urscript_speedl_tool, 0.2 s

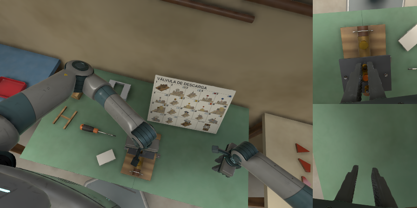R 378 889 133, 0 100 0, 48 0 88, 31. L 18 875 187, 0 100 0, -99 0 16, 12. Base. Camera 1037, 9 89 45, 100 -10 0

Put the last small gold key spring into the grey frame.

speedl(in_tool([0.000, 0.000, 0.000, 0.00, 0.00, 0.00]), a=5) # right
rq_move(194) # right
speedl(in_tool([0.002, -0.002, 0.002, 0.00, 0.01, -0.57]), a=5) # left
rq_move(255) # left
set_base([0.000, 0.000, 0.00])
